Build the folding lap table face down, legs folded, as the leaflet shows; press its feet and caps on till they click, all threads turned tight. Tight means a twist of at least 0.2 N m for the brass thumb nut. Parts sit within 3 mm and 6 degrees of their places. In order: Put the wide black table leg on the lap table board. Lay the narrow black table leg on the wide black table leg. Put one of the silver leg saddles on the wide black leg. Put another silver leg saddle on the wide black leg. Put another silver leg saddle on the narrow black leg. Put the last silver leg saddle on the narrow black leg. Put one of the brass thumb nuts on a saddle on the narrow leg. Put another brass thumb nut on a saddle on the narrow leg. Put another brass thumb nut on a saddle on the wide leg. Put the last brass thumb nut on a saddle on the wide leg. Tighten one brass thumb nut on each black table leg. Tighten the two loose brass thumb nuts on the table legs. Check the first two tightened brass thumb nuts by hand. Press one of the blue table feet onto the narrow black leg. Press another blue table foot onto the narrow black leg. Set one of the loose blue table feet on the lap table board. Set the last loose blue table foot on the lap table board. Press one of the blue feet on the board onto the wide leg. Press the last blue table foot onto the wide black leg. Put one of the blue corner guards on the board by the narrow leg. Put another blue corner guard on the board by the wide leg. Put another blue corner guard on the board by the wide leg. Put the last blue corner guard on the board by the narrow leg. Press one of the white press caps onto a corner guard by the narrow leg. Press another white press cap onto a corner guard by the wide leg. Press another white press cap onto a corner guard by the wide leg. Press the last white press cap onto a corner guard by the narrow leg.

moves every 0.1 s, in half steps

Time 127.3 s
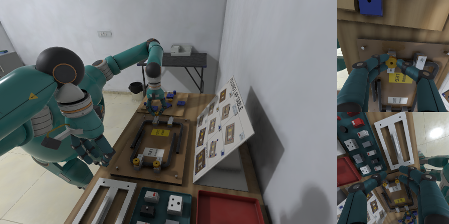C534 R453582320500600500410500544026t500478645i512521647m488520647e395556287 L480624434499600500598501481015t500516645i512484646m488483646e476556509

L503504499
L502504496
L500504496
L497504497
L496504498
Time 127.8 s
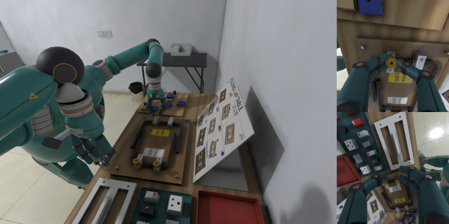C534 R453582321500600500410500544026t500478645i512521647m488520647e395556287 L480624434499600500598501481015t500516645i512484646m488484646e477556508

L495504498
L494504499
L494504504
L498504505
L501504507
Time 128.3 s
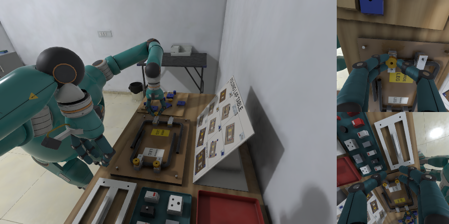C534 R453582320500600500410500544026t500478645i512521647m488520647e395556287 L480624434500600500598500481015t500516645i512484646m488484646e477556508

L504504506
L505504504
L503500499t500479491i500519492
L501500498
L501500498
